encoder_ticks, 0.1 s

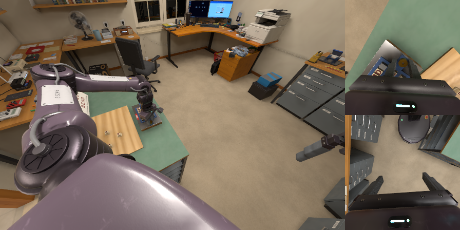R joints -17 139 44 121 -75 47 154, 387 -217 380, 0 0 -100, 0 100 0, 110. L joints 96 76 -120 100 -66 -3 -150, 408 426 55, 0 0 -100, -99 -13 0, 33. Torso joints 838. Base. Head 35 50. Camera 118 46 664, 52 37 -77, 57 -82 0
1854,3625,2545,3428,1199,2581,3805,110,3137,2918,686,3181,1301,2014,338,33,838,0,0,2048,2447,2617

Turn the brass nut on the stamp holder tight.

1855,3625,2546,3428,1198,2581,3806,110,3136,2920,687,3182,1301,2014,347,38,838,0,0,2048,2446,2617
